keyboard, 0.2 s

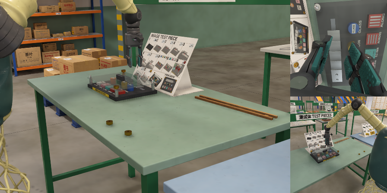R -62 316 1734, 0 100 0, -98 0 -19, 37. Base. Camera 466, -1 27 96, 100 3 0

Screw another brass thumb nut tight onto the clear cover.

B -39 1 -3.9
